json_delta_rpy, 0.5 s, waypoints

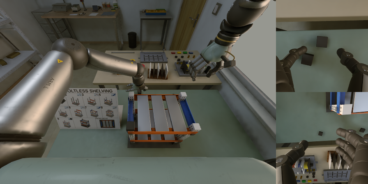R 468 -299 1121, -1 0 -100, -1 100 0, 59, tips 0 -39 145, 23 38 147, 0 38 147, -23 38 146. L 633 -14 811, 39 -4 -92, -10 -99 0, 64, tips 0 42 145, 23 -103 129, 0 -40 147, -23 -103 129. Base. Head 0 52. Camera 132 -1 1418, 62 0 -79, 0 -100 0

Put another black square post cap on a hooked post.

{"right": {"position": {"x": -1.0, "y": 0.2, "z": 0.6}, "rotation": {"roll": 0.6, "pitch": 0.1, "yaw": -0.1}, "thumb": {"thumb_x": 0.0, "thumb_y": -0.3, "thumb_z": 0.0}, "index": {"index_x": 0.0, "index_y": -0.1, "index_z": 0.1}, "middle": {"middle_x": 0.0, "middle_y": 0.7, "middle_z": 0.0}, "ring": {"ring_x": 0.0, "ring_y": 0.5, "ring_z": 0.0}}, "left": {"position": {"x": 2.5, "y": -0.4, "z": -22.6}, "rotation": {"roll": -0.4, "pitch": -0.3, "yaw": -0.2}, "thumb": {"thumb_x": 0.0, "thumb_y": 0.0, "thumb_z": -0.1}, "index": {"index_x": 0.0, "index_y": 0.7, "index_z": 0.0}, "middle": {"middle_x": 0.0, "middle_y": -0.3, "middle_z": 0.0}, "ring": {"ring_x": 0.0, "ring_y": 0.6, "ring_z": -0.2}}, "base": {"forward": -0.8, "left": -0.3, "turn_left": 0.0}}
